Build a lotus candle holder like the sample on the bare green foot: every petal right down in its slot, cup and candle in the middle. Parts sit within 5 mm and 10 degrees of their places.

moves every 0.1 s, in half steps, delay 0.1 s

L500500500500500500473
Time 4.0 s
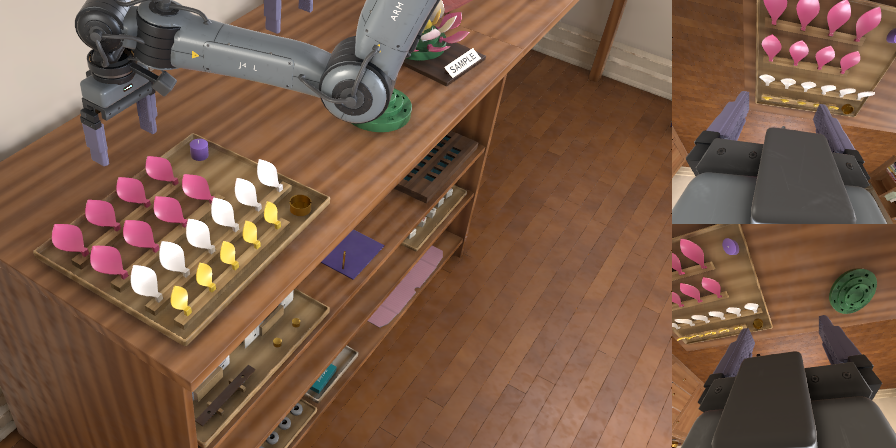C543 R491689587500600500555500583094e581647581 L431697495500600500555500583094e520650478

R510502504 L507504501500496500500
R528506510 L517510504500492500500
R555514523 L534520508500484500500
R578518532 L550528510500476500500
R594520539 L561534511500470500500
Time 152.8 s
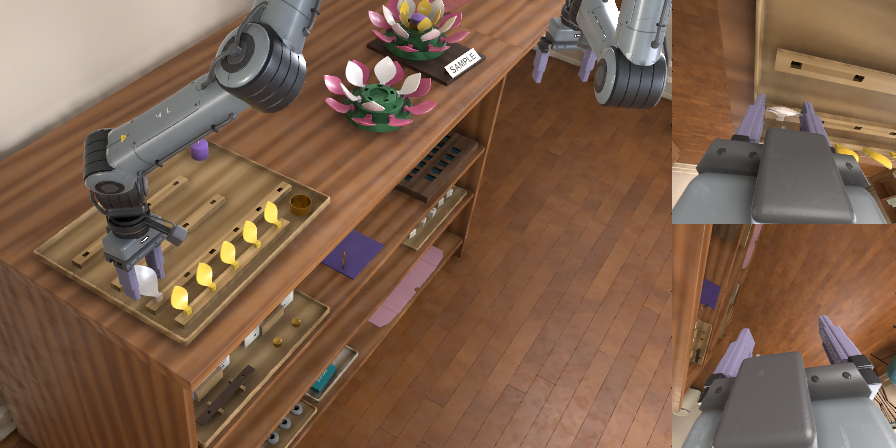C543 R636727610500600500599500515094e631668519 L436760477507600495552500585050e487643470

L502466499
L514442514500510500500
L532424534500524500500e549476467
L550426557500540500500e573500483
L566442574502554499500e573504489
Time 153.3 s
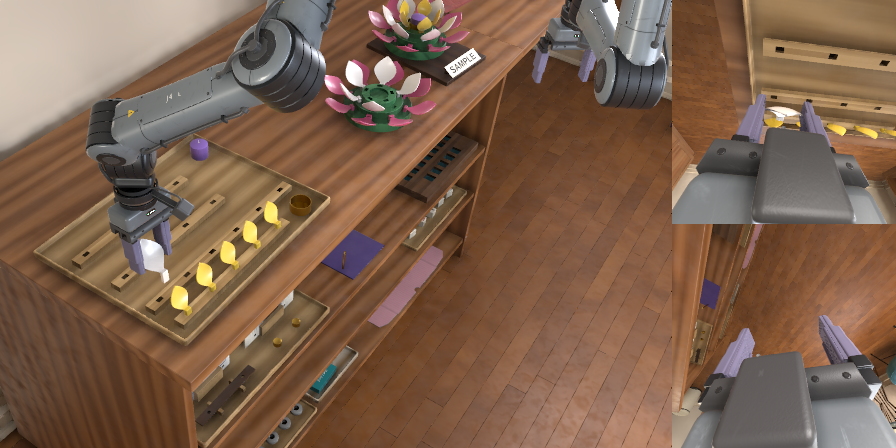C543 R636727609500600500599500515094e631668519 L442744484506600494566501575050e498638464

L576458588503560501500e568510498
L579470591503564501500e561508501
L583478595504566500500e546504502
L583482595504566498500e548514512
L582488594504566498500e543518515
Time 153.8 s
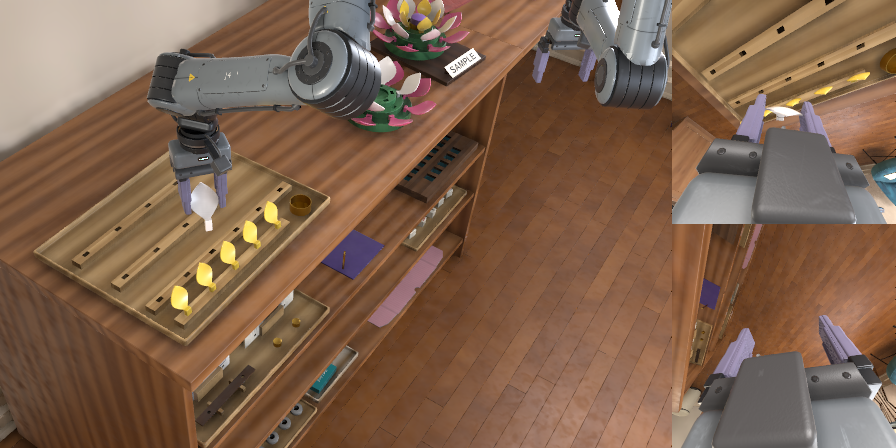C543 R636727609500600500599500515094e631668519 L463735509501600494597500524050e514640464

L582492598504564500500
L581492596504564500500
L583494595504566498500
L583496595504566498500
L583496595504564498500
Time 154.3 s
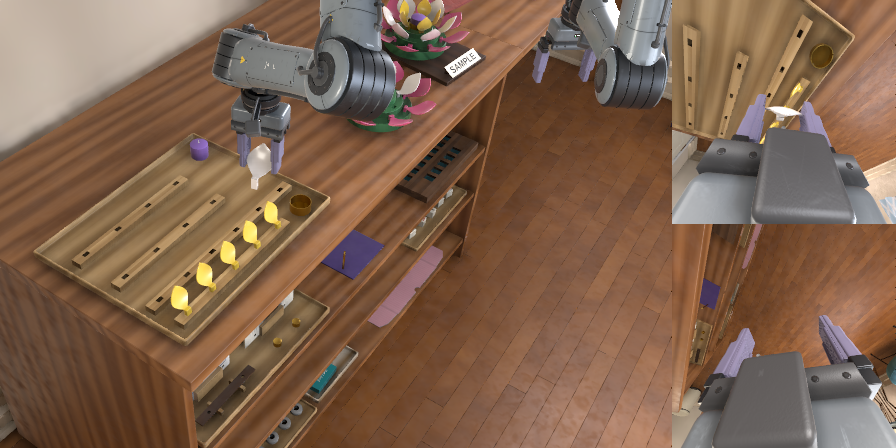C543 R636727610500600500599500515094e631668519 L486734536499600497592500462050e514643467

L582498594504564498500
L583500595503566497500
L584500593503566497500
L587500594501566497500
L584502593501564497500
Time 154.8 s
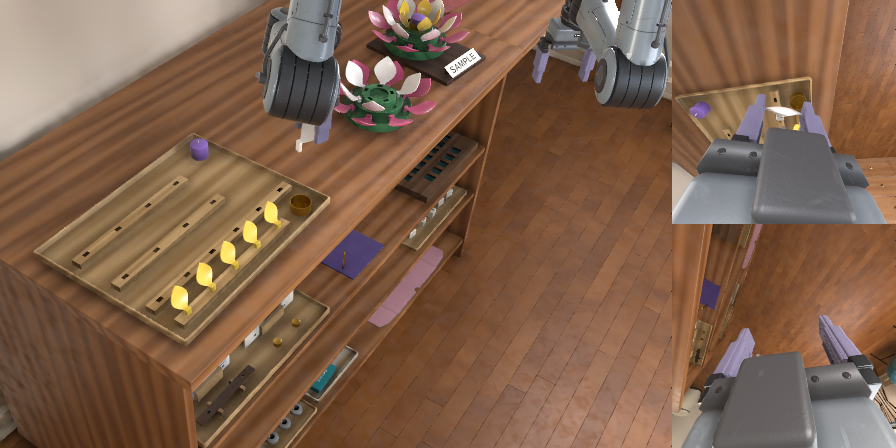C543 R636727609500600500599500515094e631668519 L509733562499600500552500415050e499656481

L587502596502564495500
L585500595500566496500
L584498593500564496500
L585500595500564496500
L584500593499566498500
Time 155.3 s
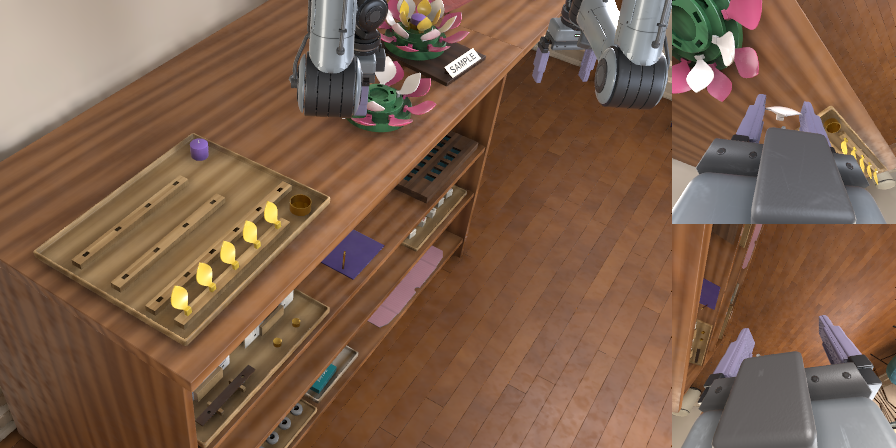C543 R636727609500600500599500515094e631668519 L532734588503600500492500400050e513671509

L584500593499566498500
L584504593500564496500
L576520583500556496500
L563538567498548496500e465498610
L538552545499532498500e452494587
